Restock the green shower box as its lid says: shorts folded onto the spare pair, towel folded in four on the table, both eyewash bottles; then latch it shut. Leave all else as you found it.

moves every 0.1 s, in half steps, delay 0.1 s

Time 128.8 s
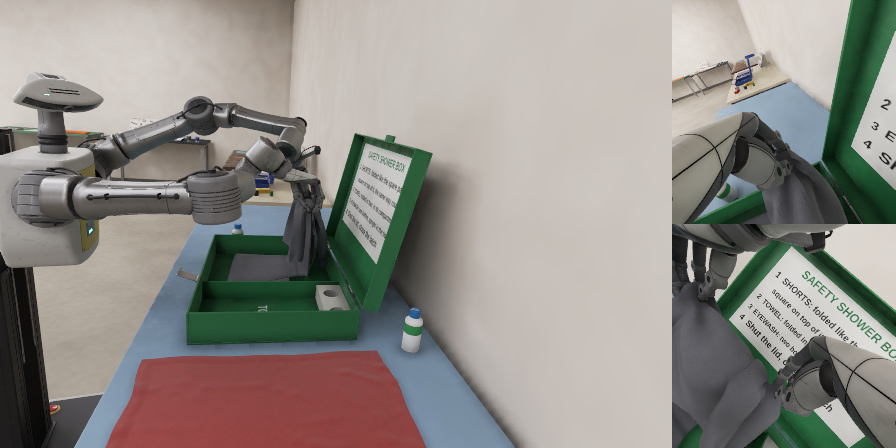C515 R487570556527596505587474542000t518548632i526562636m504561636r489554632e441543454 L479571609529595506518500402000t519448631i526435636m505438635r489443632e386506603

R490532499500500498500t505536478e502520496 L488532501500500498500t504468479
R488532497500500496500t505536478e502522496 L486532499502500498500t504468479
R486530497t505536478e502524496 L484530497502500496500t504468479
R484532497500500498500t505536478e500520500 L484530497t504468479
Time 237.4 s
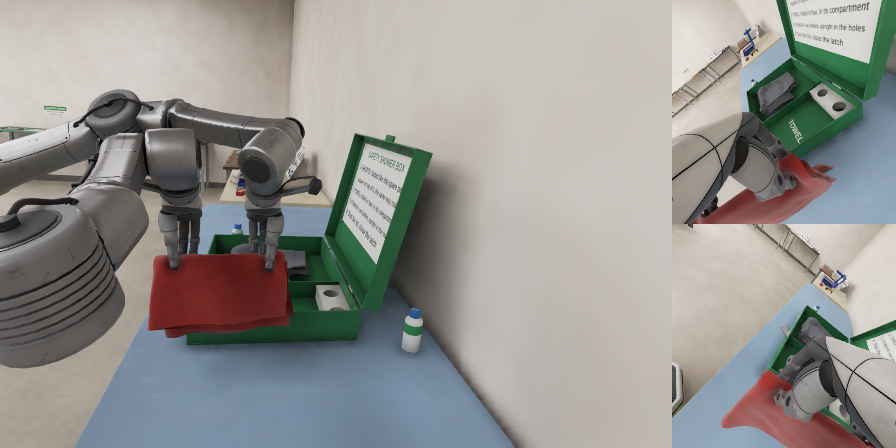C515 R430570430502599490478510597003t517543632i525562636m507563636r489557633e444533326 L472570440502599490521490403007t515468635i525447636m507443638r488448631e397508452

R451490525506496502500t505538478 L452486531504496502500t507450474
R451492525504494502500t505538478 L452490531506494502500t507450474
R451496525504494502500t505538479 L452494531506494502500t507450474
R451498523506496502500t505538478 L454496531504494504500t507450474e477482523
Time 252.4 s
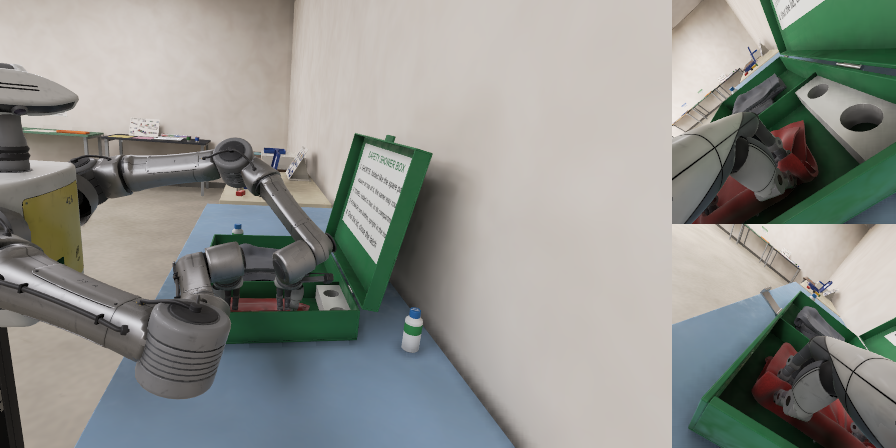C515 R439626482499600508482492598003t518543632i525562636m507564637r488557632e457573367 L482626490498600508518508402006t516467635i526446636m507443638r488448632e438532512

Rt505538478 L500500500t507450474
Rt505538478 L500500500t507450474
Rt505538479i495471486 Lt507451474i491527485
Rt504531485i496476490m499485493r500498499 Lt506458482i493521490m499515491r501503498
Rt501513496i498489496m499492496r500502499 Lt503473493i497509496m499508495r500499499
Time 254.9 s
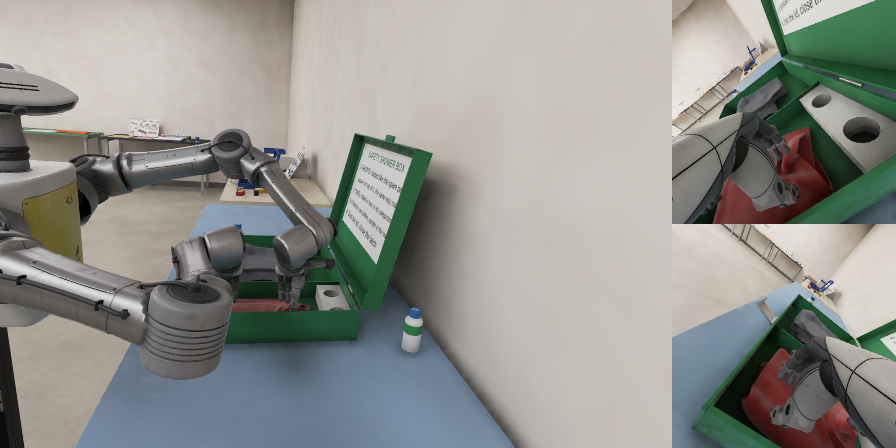C515 R439618481499600506482494598038t514524634i525578635m506578635r489578631e458566367 L482618489499600505518505402044t514479634i525419635m507419636r489419631e436526514

R498458502500506500500t499496500i500504500m500504500r500504500 L496458502500508500500t499504500i500496500m500496500r500496500
R498456502500506500500t500499500i500501500m500501500r500501500 L496456502500506500500t500501500i500499500m500499500r500499500
R496454504500508500500t499496500i500504500m500503500r500504500 L496452502500506500500t499504500i500496500m500496500r500496500
R496450504500508500500t500499500i500501500m500501500r500501500e502462504 L498450504500508500500t500501500i500499500m500499500r500499500e488468503
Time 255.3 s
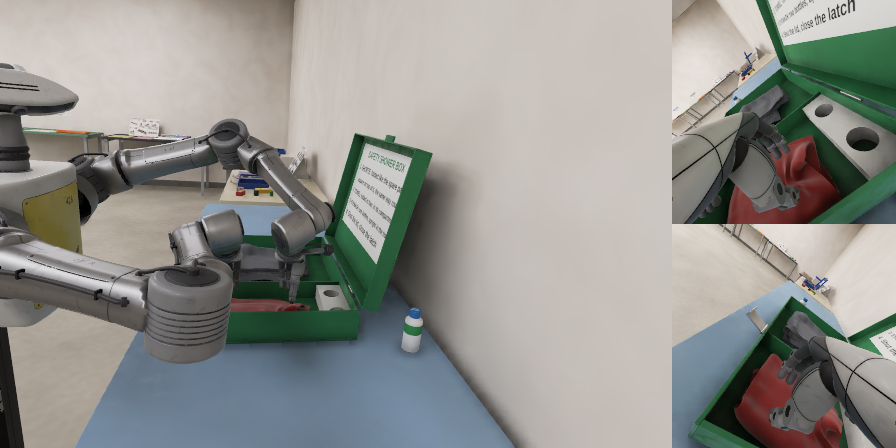C515 R439609481500600505486495599043t514521634i525580635m507581635r489581631e458560367 L482609489499600505513505401050t513482634i525416635m507416636r489416631e434520515

R496448504500506500500t499496500i500504500m500504500r500504500 L498448504500508500500t499504500i500496500m500496500r500496500e486466503
R496448504500506500500t499494500i500506500m500506500r500506500 L496448504500506500500t499504500i500497500m500497500r500496500
R496466502t499493500i500507500m500506500r500507500 L496464504i500497500
R498486502 L498486502500502500500
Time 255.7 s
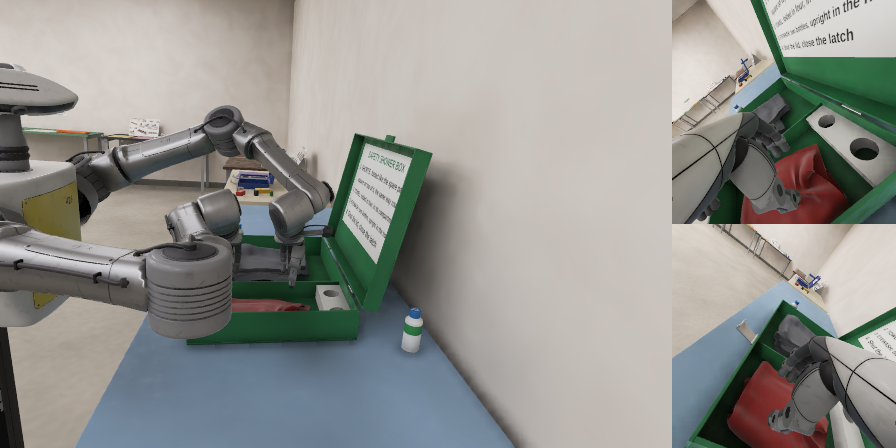C515 R439597482500600506492494600054t513516634i525586635m507586635r489586631e459552368 L482597490500600505508505400058t513486634i525412635m507412636r489412631e431512517

hold
hold
hold
hold
L496498502
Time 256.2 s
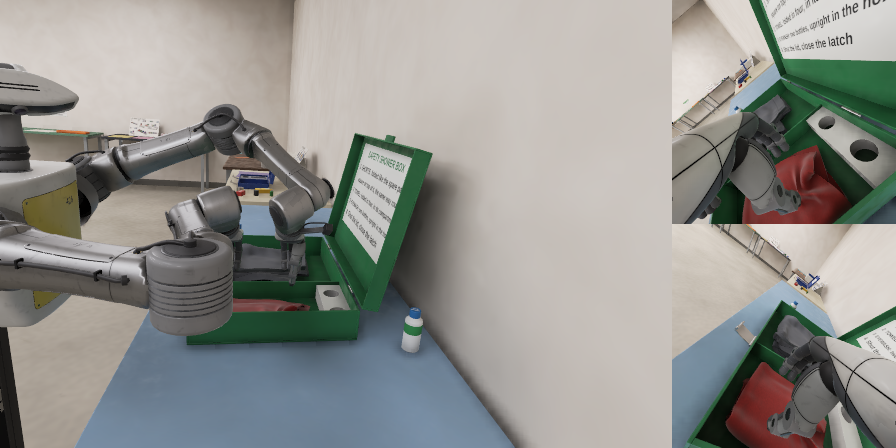C515 R439597482500600505492495600060t512513634i525589635m507588635r489589631e459551368 L482597490499600505507505400059t512487634i525412635m507412636r489411631e430511517

R496498502 L496498504
hold
hold
hold
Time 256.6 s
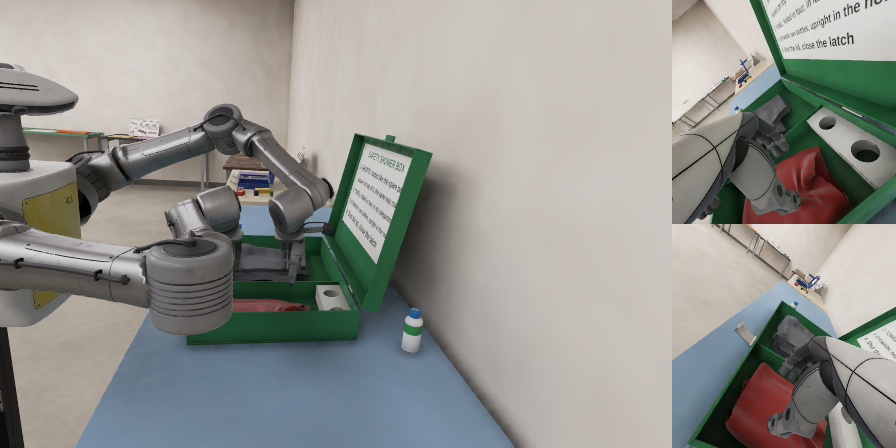C515 R439597482500600505492495600060t512513634i525589635m507588635r489589631e459551368 L482597490500600505507505400059t512487634i525412635m507412636r489411631e430511517

R491512525498498500500t500501500i500499500m500499500r500499500
R487526549496496500500t500502500i500498500m500498500r500498500
R485532559494496498500t500505500m500499500
R485530555494494498500t501509499i500496500m500498500r500498500
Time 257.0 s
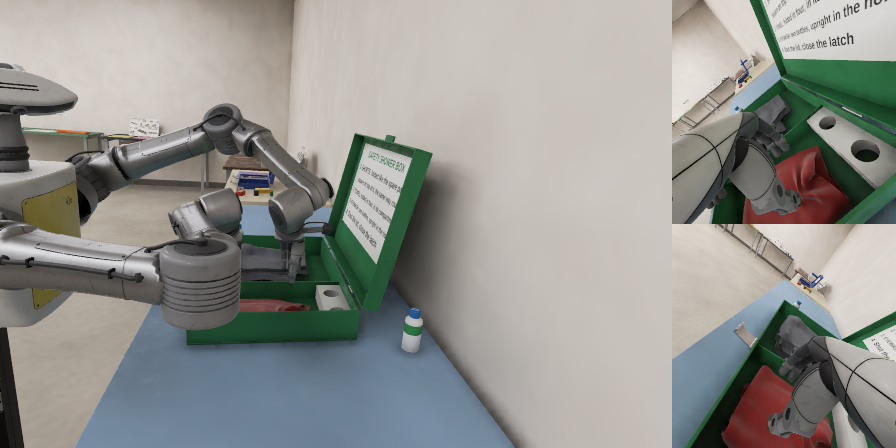C515 R437600488499600503490497599057t513514634i525588635m507587635r489588631e460553374 L482597490499600505507505400059t512487634i525412635m507412636r489411631e430511517

R485530549496494498500t500501500i500499500m500499500r500498500
R486530543496494498500t500505499i500496500m500497500r500498500
R488532537496494498500t500497500i500499500m500498500
R490530533496496498500t500499500i500499500r500498500
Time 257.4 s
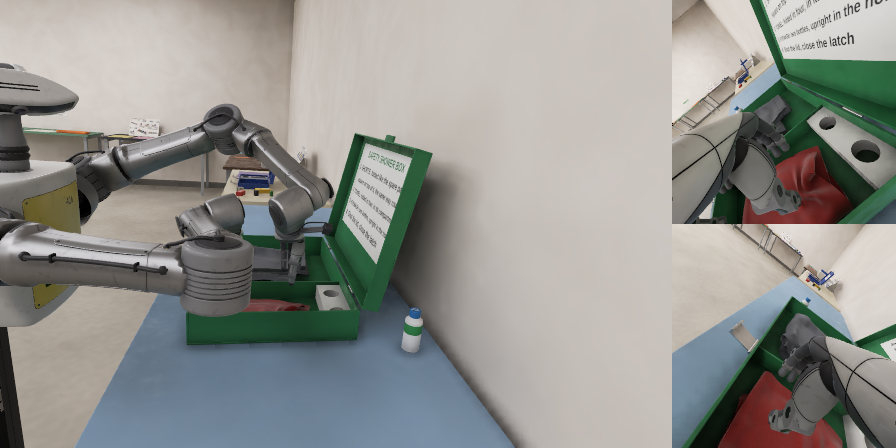C515 R435607498500600499486501599049t514520634i525584635m507585635r489586631e461556388 L482597490499600505507505400059t512487634i525412635m507412636r489411631e430511517

R492530527496496498500m500499500
R493532518498494498500
R495534512
R494534508500500500500
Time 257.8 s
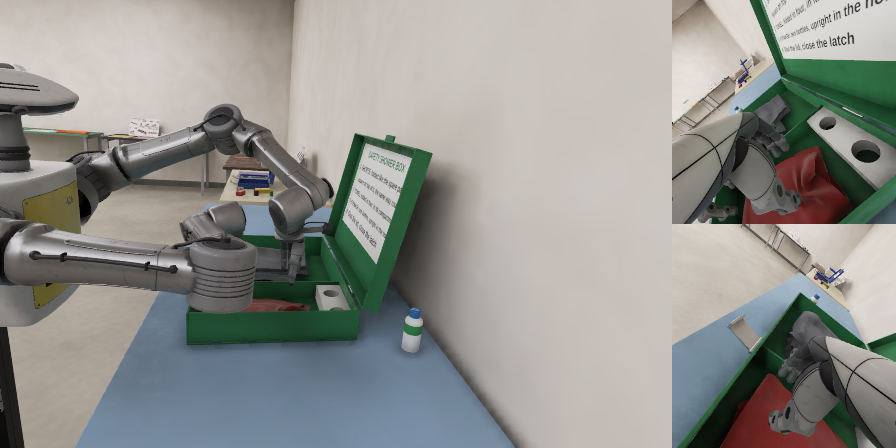C515 R434615504501600496482504598050t513518634i525584635m507584635r489585631e461559396 L482597490500600505507505400059t512487634i525412635m507412636r489411631e430511517

R494536506
R496536504
R496534502
R498528502
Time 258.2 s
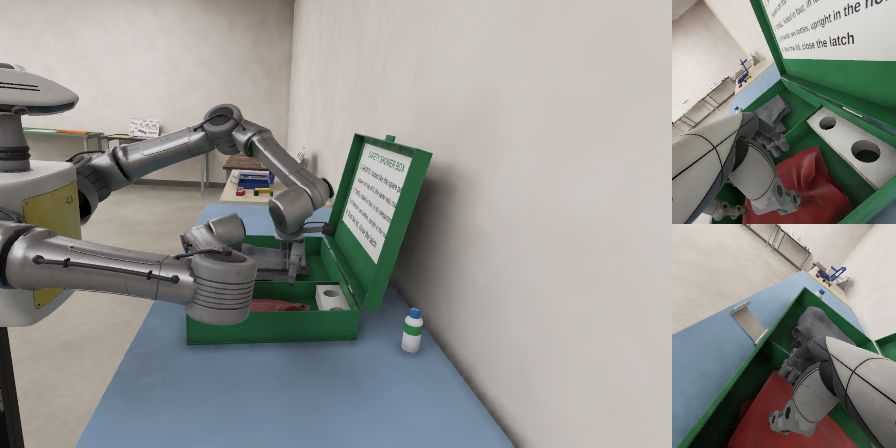C515 R433623505500600496482504598050t513518634i525584635m507584635r489585631e460565398 L482597490500600505507505400059t512487634i525412635m507412636r489411631e430511517

R498522502
R498520500
R498516498
R498514498
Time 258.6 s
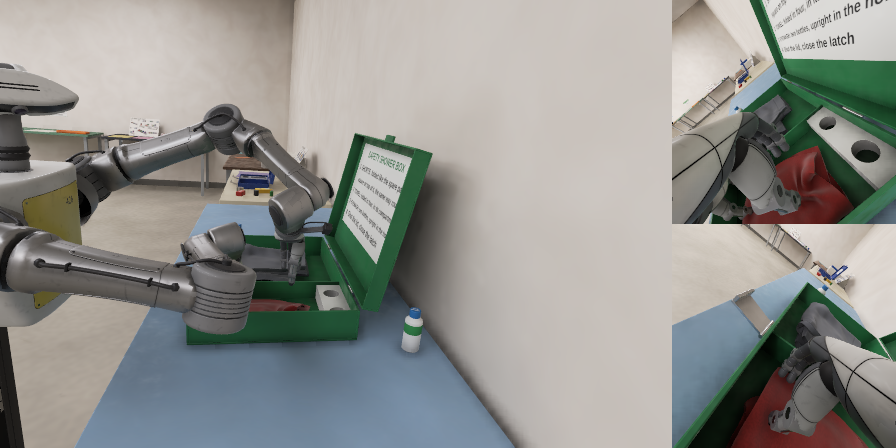C515 R433628505500600496482504598050t513518634i525584635m507584635r489585631e460569398 L482597490500600505507505400059t512487634i525412635m507412636r489411631e430511517

R498512500i500499500
R498510500
hold
hold
R498508496t500502500i500498500m500498500r500498500
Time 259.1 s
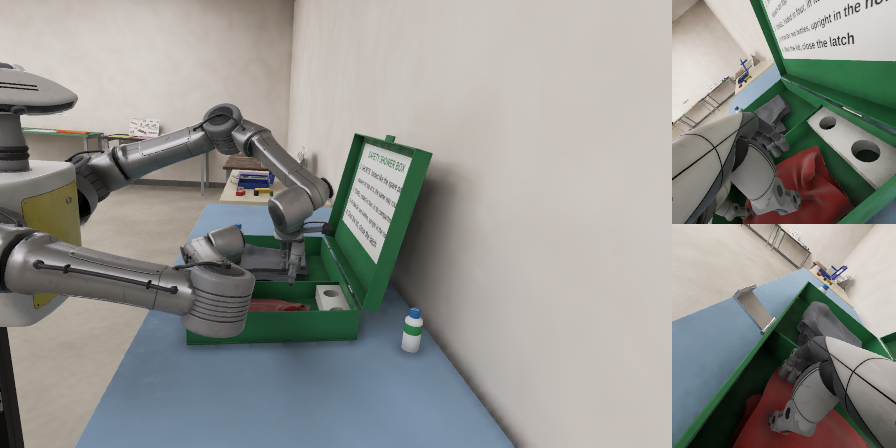C515 R433629505501600496482504598050t513517634i525584635m507583635r489584631e459571398 L482597490500600505507505400059t512487634i525412635m507412636r489411631e430511517

R498508494t500506500i500497500r500496500
R498508492t502522496i499488498m500493498r500494500
R499508490t504538489i499479495m500488497
Rt505545483i498475493m499485496r500495500
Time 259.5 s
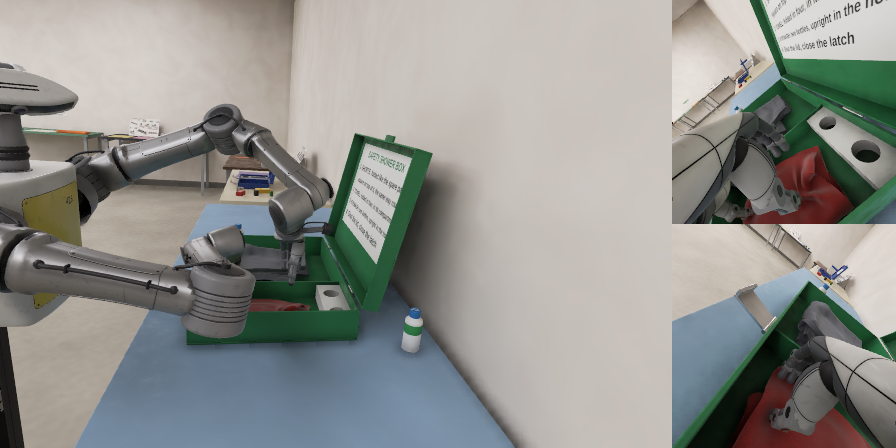C515 R433629505501600496482504598039t514524633i524577634m507580634r489580631e459571397 L482597490499600505507505400059t512487634i525412635m507412636r489411631e430511517

R498506494t504536484i499480494m499487497r500494500
R498502494t500516494i499487497m500489499r500492500
R500502492t499510496i499488497m500492499r500492500
R499502490t499508497i499488497m500493499r500492500
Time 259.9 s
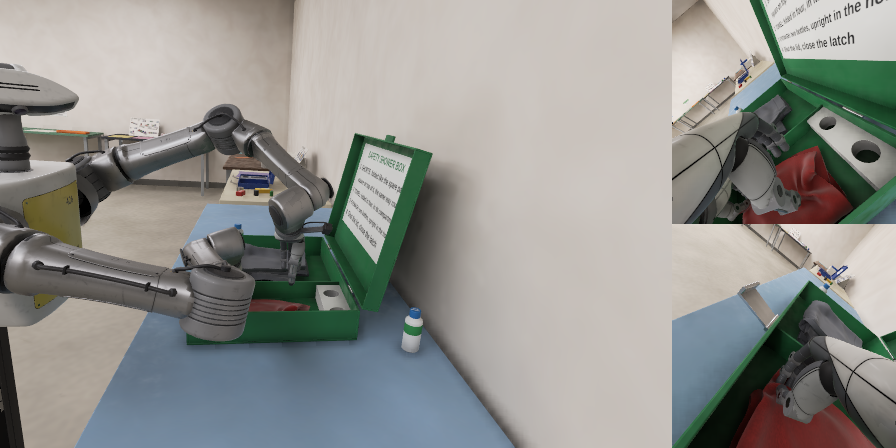C515 R433630504501600496482504598001t519550627i524566633m506569633r489573632e459571396 L482597490500600505507505400059t512487634i525412635m507412636r489411631e430511517

R499502488t499506499i499489498m500493499r500493500
R499502490t499504499i499490498m500494499e502492496
R499502490t499508498i499488497m500493499r500496500
R499502490t500509497r500496500
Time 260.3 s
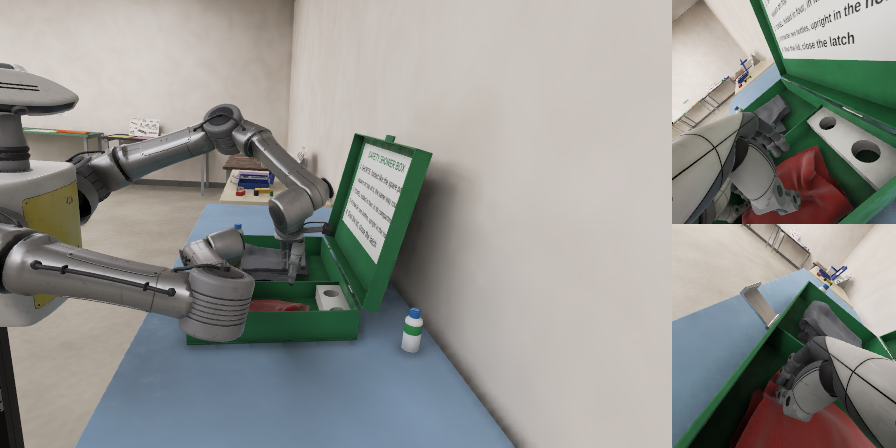C515 R434629503501600497482504598001t519549629i524565634m506566634r489566632e460571395 L482597490500600505507505400059t512487634i525412635m507412636r489411631e430511517

R499504490t500513495i499487496m500493498
R499504490t501517492i498483494m500491497r500497499
R499504490t502521489i498480492m500490496r500497499
R501504488t502526485i497477490m500488495
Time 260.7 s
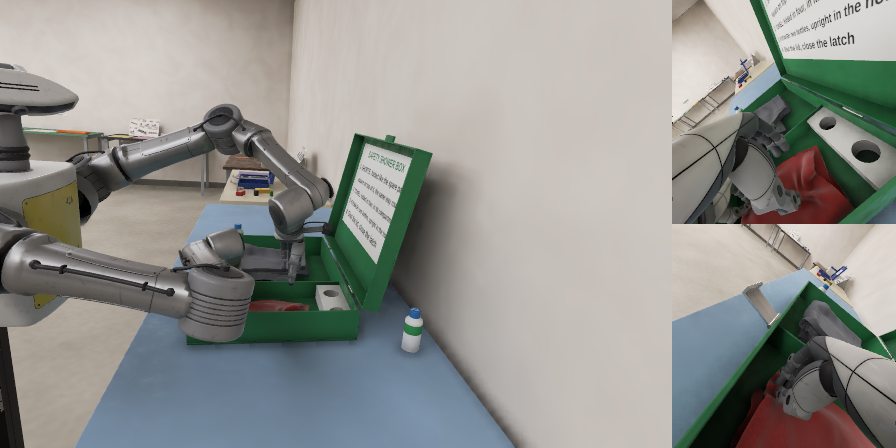C515 R434629501501600497482503598000t519549630i524564634m506564634r489562632e460570393 L482597490500600505507505400059t512487634i525412635m507412636r489411631e430511517

Rt502526486i497478491r500497500
R500502492t502524487m499489496
Rt503526485i496477490m499488495r500497500
Rt503528483i494477490m499486495
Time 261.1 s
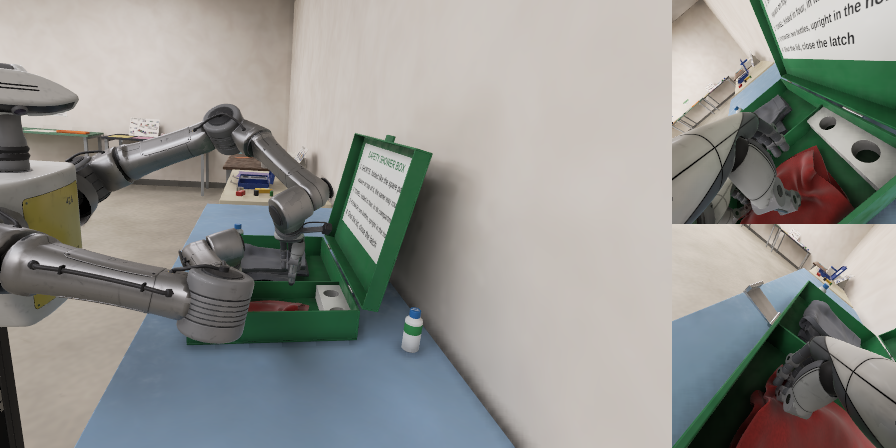C515 R434629500501600497482503598000t519550630i528562634m507563635r489560632e460570392 L482597490500600505507505400059t512487634i525412635m507412636r489411631e430511517

Rt503529482m499486494r500497499
Rt503530482i494477489
Rt503530482i495476489m499486494r500497500
Rt503530482
Rt504531481i495475488
R498502496t504531481m499485493
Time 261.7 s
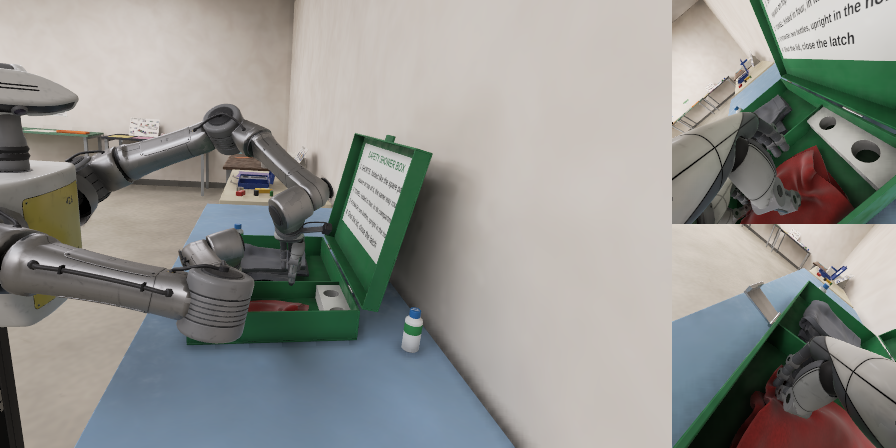C515 R434629500501600496482504598000t519551630i526562635m507562635r489557632e460570392 L482597490500600505507505400059t512487634i525412635m507412636r489411631e430511517

Rt504531481r499498499
Rt504531481i495475488
Rt504531481
Rt504531481m498485493
Rt504531481
R498502496t504531481i494475488
R498496498498500500500t502523489i495480492m499488495r501500500
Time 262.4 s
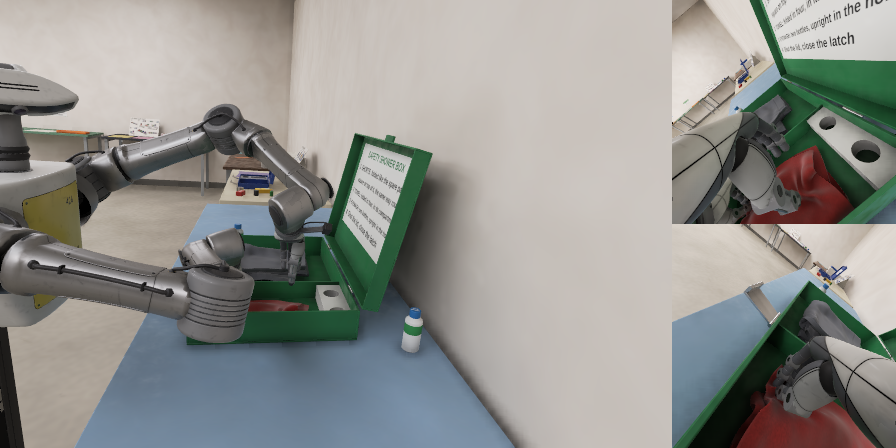C515 R434629500501600496482504598000t519551630i526561635m507561636r488556632e460570392 L482597490500600505507505400059t512487634i525412635m507412636r489411631e430511517

R498490502496500500500t499504499i497492497m499496498r500504500
R498488504t498490503i499500499m499501499r500507500
R498486506498500498500t498489503i499499499m499500499r500505500
R496488506498500498500t497485503i499502499m500503499r500506500
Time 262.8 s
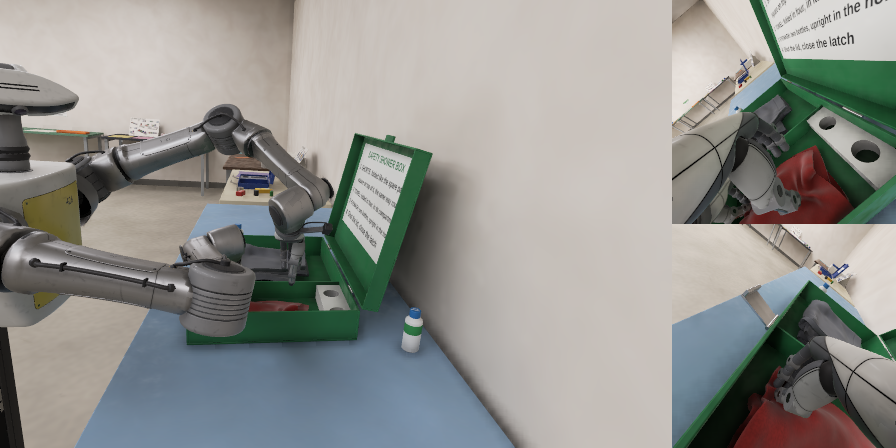C515 R434627501501600495482505598000t518545632i525562635m506562635r488561631e460568394 L482597490499600505507505400059t512487634i525412635m507412636r489411631e430511517

R496492506t498491502i500503501m500502501r500502500
R496496506498500500500t499494501i500506501m500505501r500505500
R498498508t500499500i500502501m500502501r500502500
R497498510498500498500t500498500i500504500m500505500r500505500
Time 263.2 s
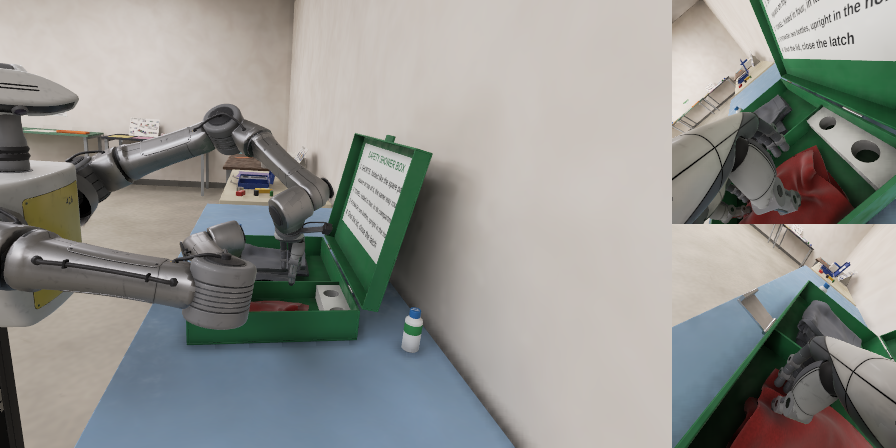C515 R434626502501600493482507598014t516534635i525565636m506565636r488565632e460566396 L482597490500600505507505400059t512487634i525412635m507412636r489411631e430511517

R497498510496500498500t500501500i500500499m500500499r500501500
R495498510t500498500i500503500m500503500r500503500
R495498510498500500500t500500499i500501500m500500499r500500499
R497498510t499496499i500504500m500504500r500504500
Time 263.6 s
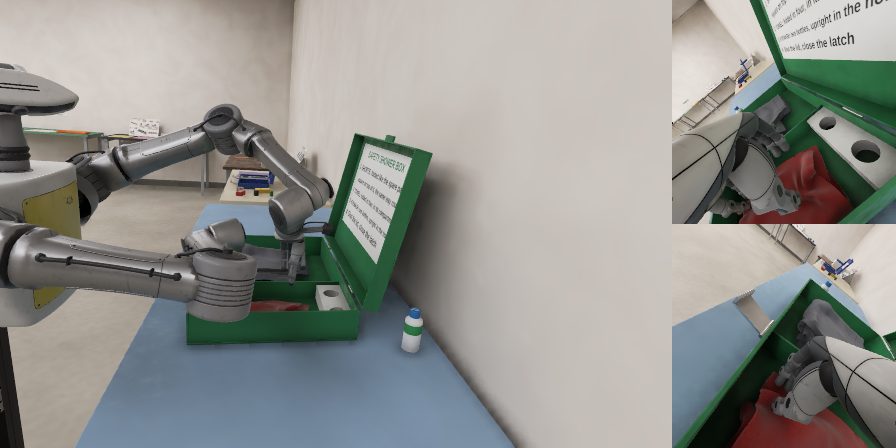C515 R433626504502600491482509598019t516533635i525568635m506568635r488569631e460565399 L482597490500600505507505400059t512487634i525412635m507412636r489411631e430511517

R497498510498500500500t500499500i500501500m500501500r500501500
R496500508498500498500t499496500i500503500m500504500r500503500
R496500508498500498500t500498500m500502500
R496498506t499495500i500505500m500505500r500505500
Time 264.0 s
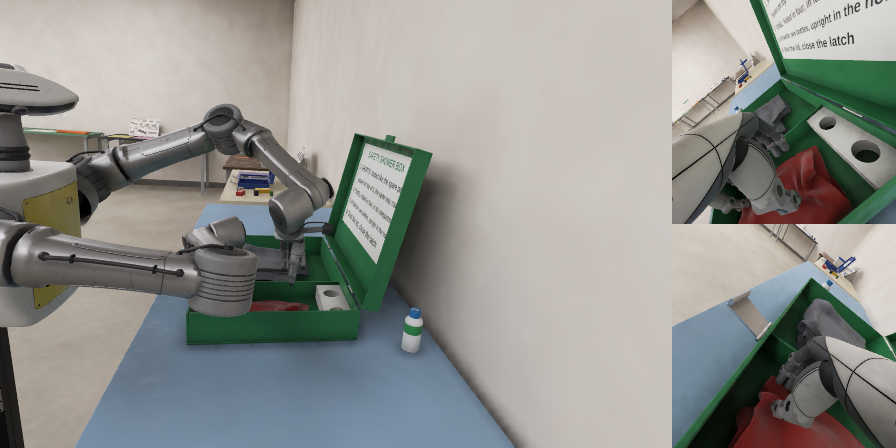C515 R433626506502599489482511598025t515530634i525571635m506571635r488571631e460565402 L482597490499600505507505400059t512487634i525412635m507412636r489411631e430511517

R498498502498500500500t499493500i500508500m500507500r500508500
R498500500t499493500i500508500m500508500r500508500
R498502500m500508500
R498506502m500508501
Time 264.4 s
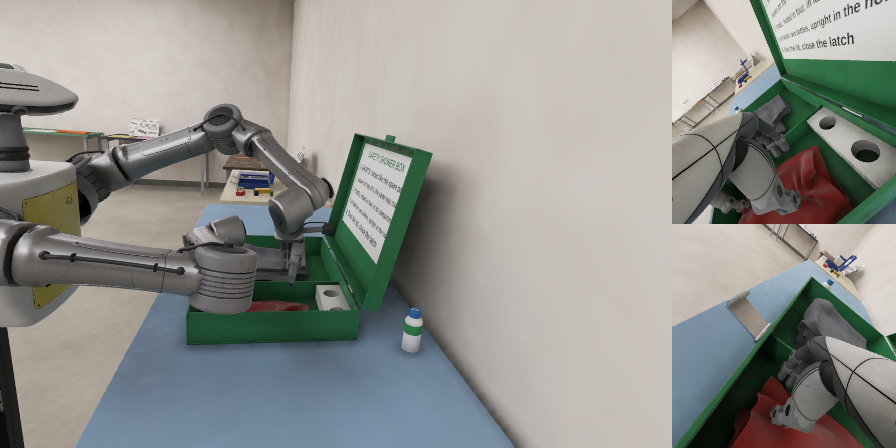C515 R433626507502599489483511598039t514523634i525579635m506576635r488580631e460564404 L482597490500600505507505400059t512487634i525412635m507412636r489411631e430511517

R498510502m500507501
R496514502m500508501
R496518504
R496522504m500507500
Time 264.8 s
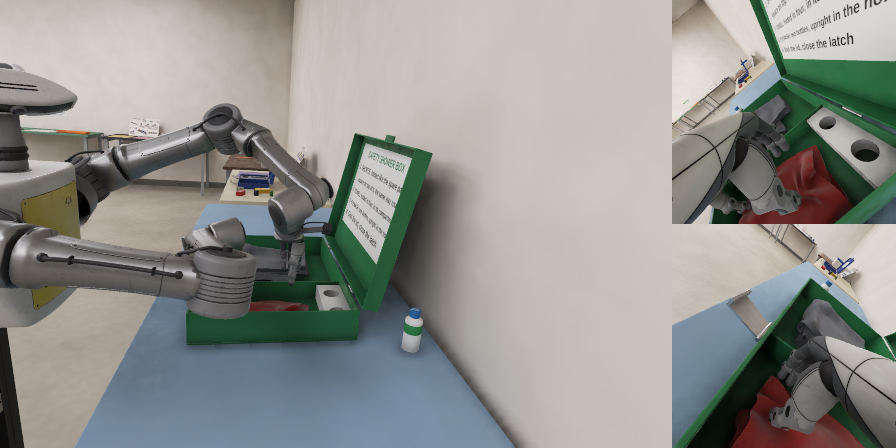C515 R433627507502600491483509598042t514522634i525580635m507579635r488581631e460565403 L482597490500600505507505400059t512487634i525412635m507412636r489411631e430511517

R496526504
Rm500507500
hold
R496522506
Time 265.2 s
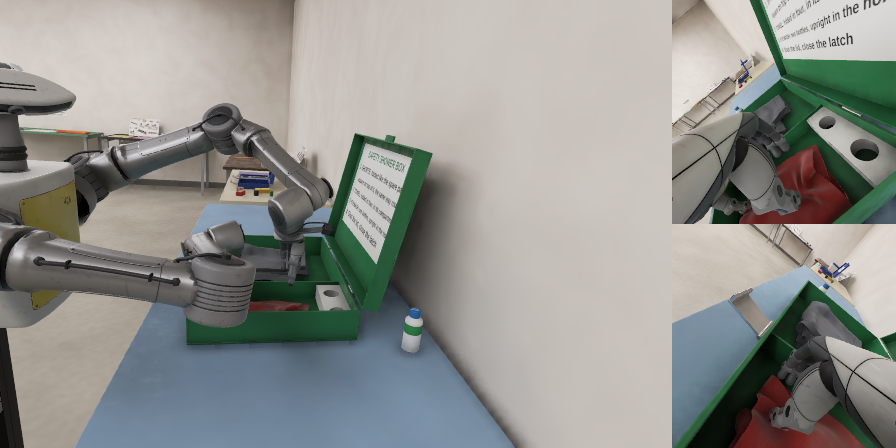C515 R433627506502600494483506598043t514522634i525580635m507580635r488581631e459568401 L482597489500600506507506400059t512487634i525412635m507412636r489411631e430511517

hold
Rm499506500
R496512504
R496502504486498501500
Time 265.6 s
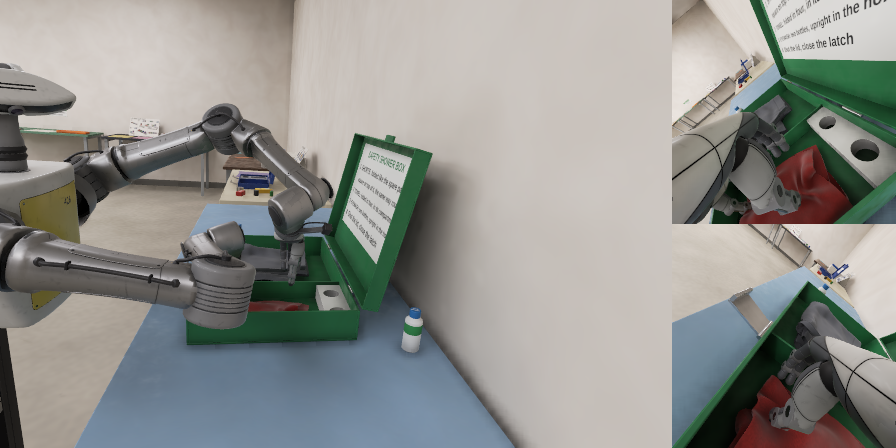C515 R433627506502600495483505598043t514521634i525580635m507580635r488581631e459568400 L482597490500600505507505400059t512487634i525412635m507412636r489411631e430511517

R496496504490500501500
R496490502
R498486500494500498500
R498486498t500499500i500501500m500506500r500501500
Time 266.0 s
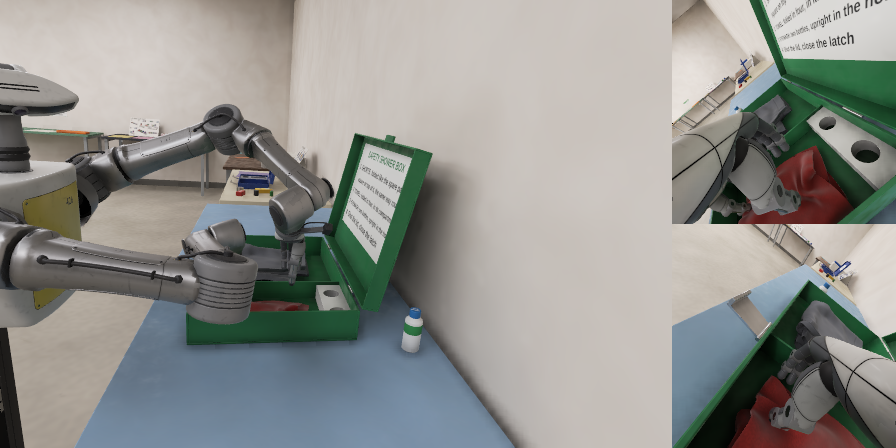C515 R433626506501600492483508598044t514522634i525580635m506582635r488581631e460567401 L482597490499600505507505400059t512487634i525412635m507412636r489411631e430511517

R498490492
R499494486t500498500i500502500r500502500
R501496482m500497500
R503498480498500500500t500497500i500502500r500502500
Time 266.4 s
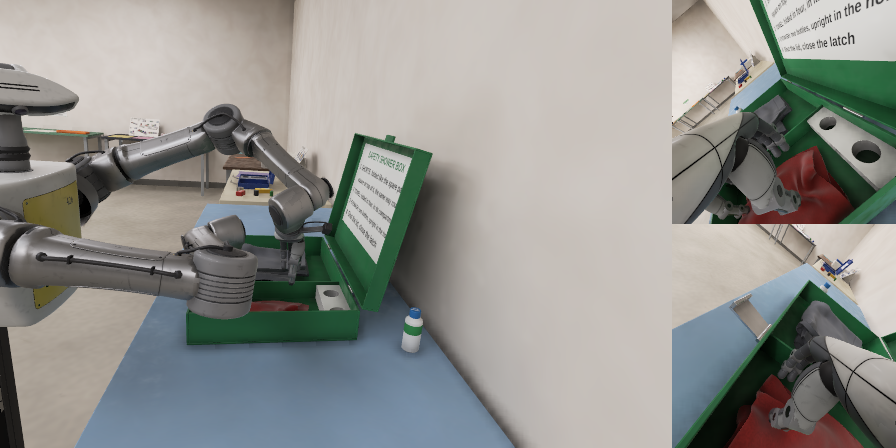C515 R433624504502600491483509598048t514520634i525582635m506587635r488582631e460564400 L482597490500600505507505400059t512487634i525412635m507412636r489411631e430511517

R503498482496500500500
R501498486
R498500492i500501500
R498502496
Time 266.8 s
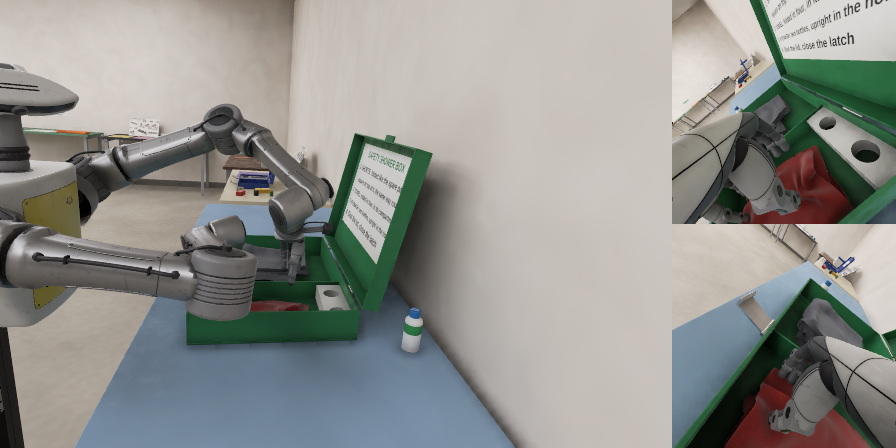C515 R434624501502599489483511598049t513518634i525583635m506584635r488584631e460563397 L482597490500600505507505400059t512487634i525412635m507412636r489411631e430511517

R498506498
R498510500
R498514500
R498516500
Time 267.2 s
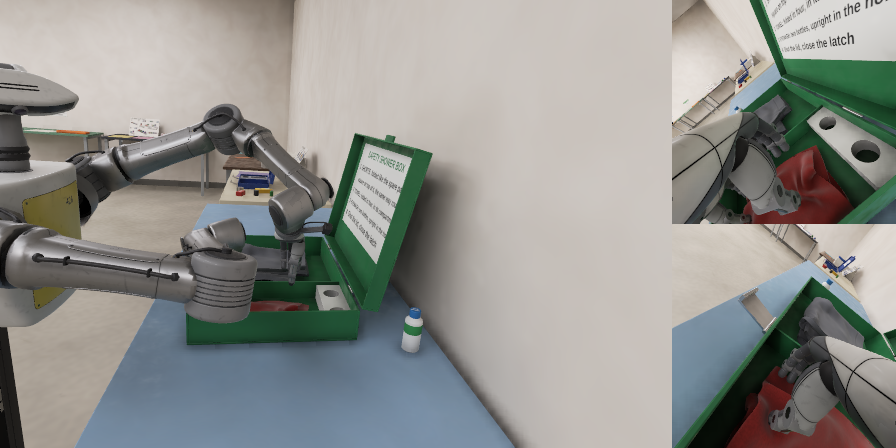C515 R434626501502599489483511598050t513518634i525584635m506584635r488584631e460564397 L482597490499600505507505400059t512487634i525412635m507412636r489411631e430511517

R498518500
R498518500
hold
R498508498
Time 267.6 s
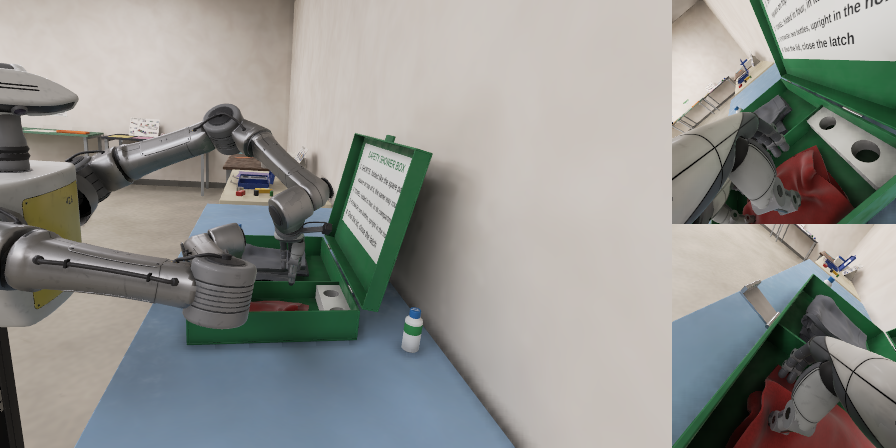C515 R434629501502599490483511598050t513517634i524583635m506583635r488584631e460567397 L482597490500600505507505400059t512487634i525412635m507412636r489411631e430511517

Rt500501500m501501501
hold
Rt500502500i501499500m500499501r500499500
R498508496t500506499i500498500m500499500r500496500
R498508494496498498500t501517497i500492499m500496499r500494500
R498508492t503532492i499483497m500491498
R498508492496500500500t505544484i498474493m500486496
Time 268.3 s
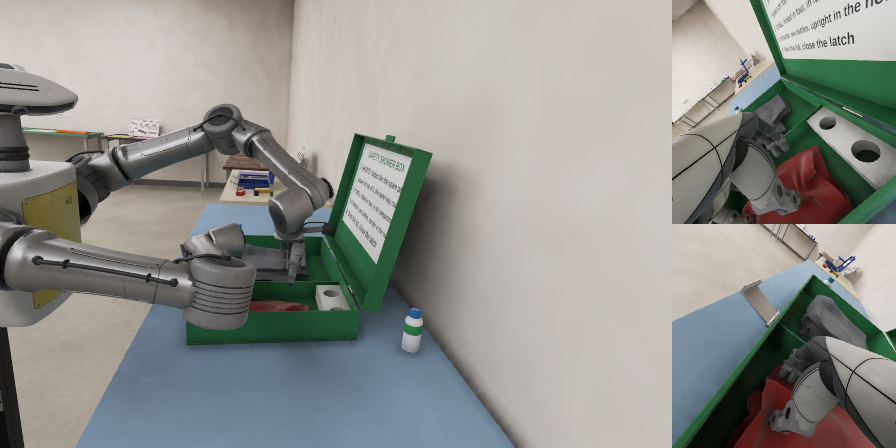C515 R434629501502599489482511598046t514520634i525582635m507583635r488580631e460567397 L482597490500600505507505400059t512487634i525412635m507412636r489411631e430511517

R500506492t504536485i498476493m500486497r500496500
R500504492496500500500t501521491i499483495m500489498r500493500
R500502492t500512496i499485497m500492500r500492500
R498502492496500498500t499510497i499486497r500493500
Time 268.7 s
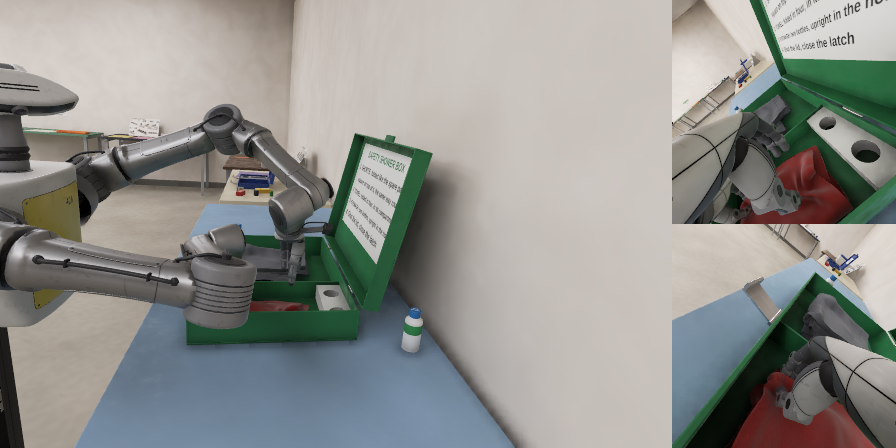C515 R434629500502599488482512598006t519548627i524569633m507571633r488575631e460567397 L482597490499600505507505400059t512487634i525412635m507412636r489411631e430511517

R499504490t499508498i499487497m499493499r500494500
R499506490496500500500t499506499i499488497m499494499r500495500
R499506490494500500500t499504499i499489497r500496500
R499506490t499508497i499487496m500493498r500496500
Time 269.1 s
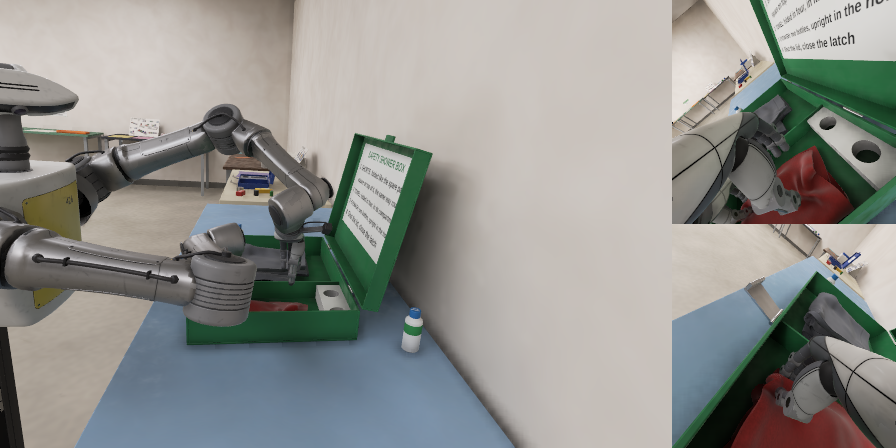C515 R434629499503599487482514597006t518547629i524569635m506570634r488568631e460566397 L482597490500600505507505400059t512487634i525412635m507412636r489411631e430511517

R501506488t500513495i499484495m500491498
R501506488496502500500t501517492i498481493m500490497
R499506488t502526486i497476491m500487496
R499506488496500500500t503528485i497475490m500486495r500497499
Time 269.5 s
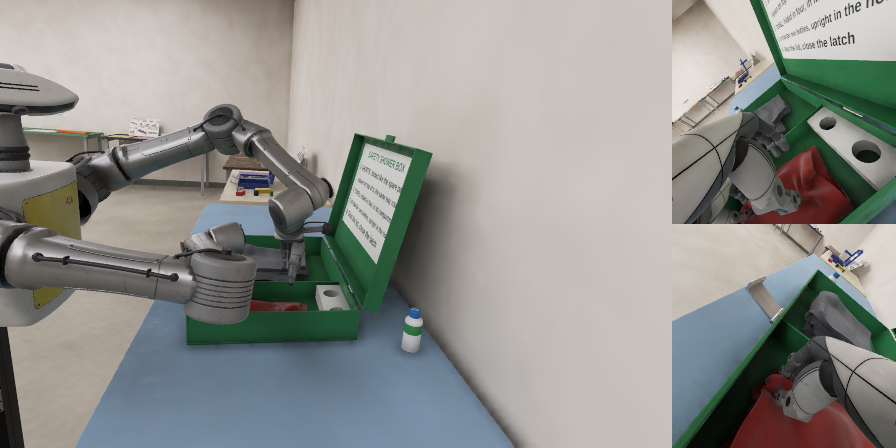C515 R435629498503599485482515597005t518547630i525568635m506568635r488565632e460565397 L482597490500600505507505400059t512487634i525412635m507412636r489411631e430511517

R499506488496500498500t503528485
R499508488494500498500t503529483i497474489m499486494r500496500
R499508490t503529483i497473489m499485494
Rt503529483
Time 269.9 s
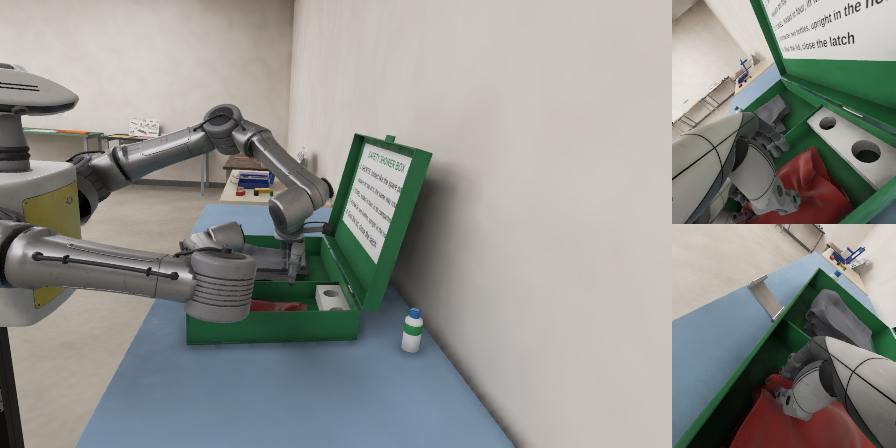C515 R435629497504599483482517597003t519548630i523568635m507568635r488564632e460564397 L482597490500600505507505400059t512487634i525412635m507412636r489411631e430511517

R502506494t503529483r500498499
Rt503530482r500498499
R502504494t503530482i504474489m500486494
Rt503530483
Rt503530482i502473488
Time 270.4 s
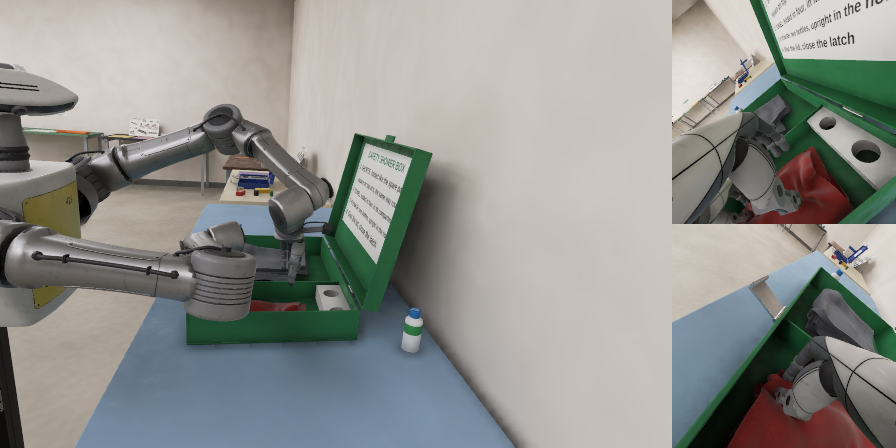C515 R435629497503598483482518597002t518548630i519566635m506566635r488561632e460564397 L482597490500600505507505400059t512487634i525412635m507412636r489411631e430511517

R498504496t503530482i497473488m500486494r500498500
Rt503530482r500497500
Rt503530482
Rt503531482i496473488
Rt504531482m500486494
R498502496t504531482
R498496494500500502500t504531482m500485494
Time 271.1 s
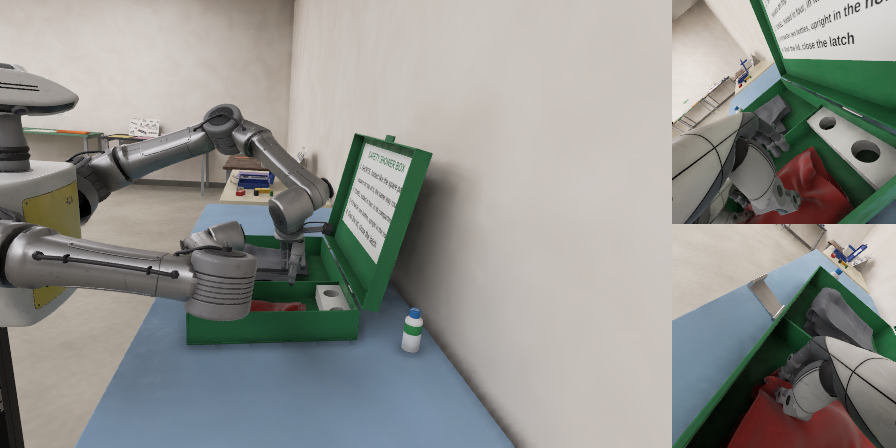C515 R435629497504598482482518597001t518548630i525566635m506565635r488560632e460563397 L482597490500600505507505400059t512487634i525412635m507412636r489411631e430511517

R498488494502500502500t504531482
R498482492504500502500t504531482
R498480492506500502500t504531482i496472488r500498499
R498478494506500502500t504532482e501492484
